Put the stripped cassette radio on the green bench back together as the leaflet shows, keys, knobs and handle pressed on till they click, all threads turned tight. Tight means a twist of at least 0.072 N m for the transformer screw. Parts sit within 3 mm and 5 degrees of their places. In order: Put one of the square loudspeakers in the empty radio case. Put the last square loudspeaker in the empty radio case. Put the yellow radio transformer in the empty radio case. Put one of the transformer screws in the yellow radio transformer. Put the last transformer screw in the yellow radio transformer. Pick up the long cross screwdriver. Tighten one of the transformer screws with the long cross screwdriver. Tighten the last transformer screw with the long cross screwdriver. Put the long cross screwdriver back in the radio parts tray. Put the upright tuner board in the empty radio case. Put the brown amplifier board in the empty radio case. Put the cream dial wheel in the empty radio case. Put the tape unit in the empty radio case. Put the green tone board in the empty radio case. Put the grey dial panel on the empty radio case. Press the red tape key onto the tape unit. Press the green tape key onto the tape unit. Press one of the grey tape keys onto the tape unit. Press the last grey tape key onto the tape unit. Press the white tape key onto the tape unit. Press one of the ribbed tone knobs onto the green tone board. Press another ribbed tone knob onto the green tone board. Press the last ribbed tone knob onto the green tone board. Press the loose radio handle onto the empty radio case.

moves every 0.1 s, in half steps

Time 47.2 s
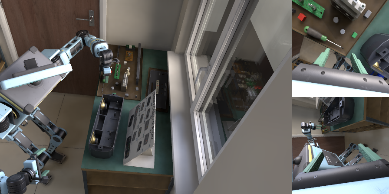C548 R415813403526553581517580443110e325798366 L470838585500600499529499404066e421800642

L504506624501488501504
L504506624501488499500
L501504625501488499500
L501504625503488500500e444494512
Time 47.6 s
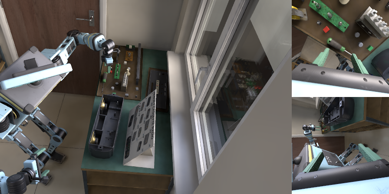C548 R415813403526553581517580443110e325798366 L470839612500600499538499407070e405804647

Re501500499 L503504626503488500504e452478508
L503504626503488500500e462472504
L504504624501490499500e473480503
L504504622501490499500
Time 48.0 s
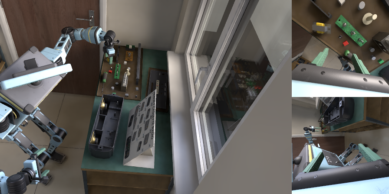C548 R415812403526553581517580443110e325798366 L470840639499600499545500411074e396800648

L505506612501490499503
L502510593501490499500
L503516569
L503530548503496500500e506506500
